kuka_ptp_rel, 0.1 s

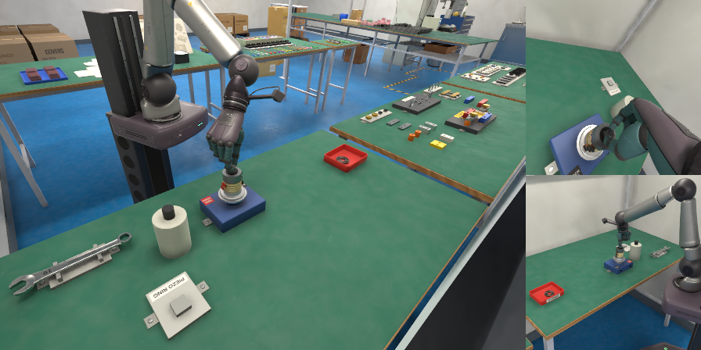R joints 14 19 3 105 -47 53 99, 485 -193 158, 0 0 -100, 13 -99 0, 6, tips 16 32 124, 16 61 125, 6 45 63, -10 43 56, -22 42 51. Torso joints 612. Base. Camera 810 -679 542, -35 74 -58, 89 46 4

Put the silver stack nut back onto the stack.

PTP_REL {A1 -0.81, A2 3.66, A3 -1.60, A4 -5.58, A5 4.67, A6 7.90, A7 6.90}
GRIP(0.0)
